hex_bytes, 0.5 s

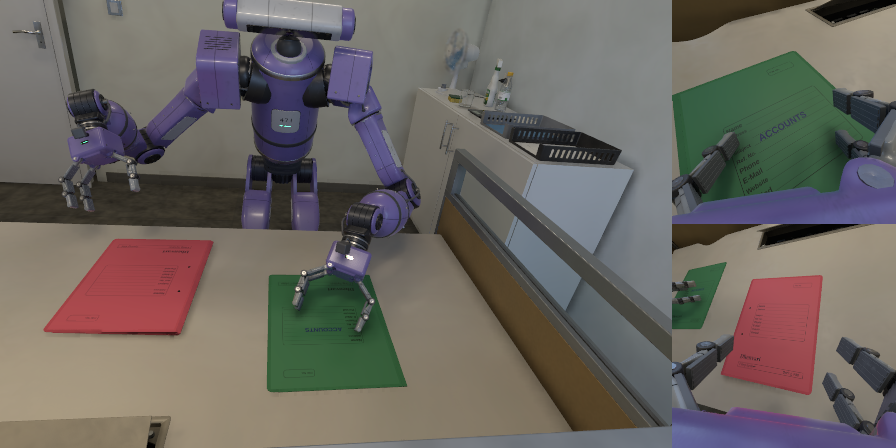R -493 461 861, 37 73 -58, -91 40 -8, 128. L 40 590 652, -29 64 -71, -96 -15 25, 128. Camera 609, 5 48 88, 99 -10 0

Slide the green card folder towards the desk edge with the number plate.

800800800800800800003B958BFC667F58917E7000
